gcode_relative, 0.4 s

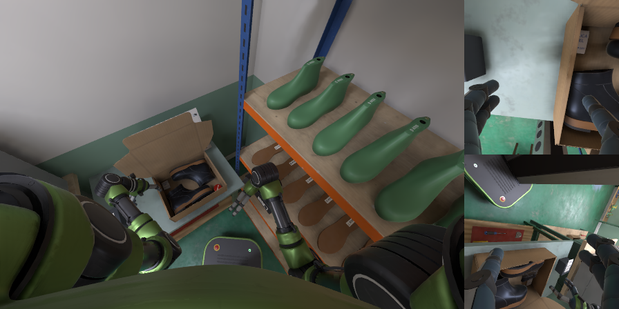R 309 -7 1061, -44 48 -76, -72 32 62, 110, tips 0 -64 151, 12 69 147, -12 59 147. L 335 464 962, -4 5 -100, 59 -80 -7, 114, tips 0 66 146, 12 -65 146, -12 -66 147. Base. Camera 100 6 1817, 52 4 -85, 7 -100 0

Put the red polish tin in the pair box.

T1 G91 G1 X0.1 Y0.3 Z0.0 A0.0 B0.0 C0.0 S110.9
T2 G91 G1 X23.7 Y-51.7 Z0.0 A4.2 B3.0 C-0.4 S114.9
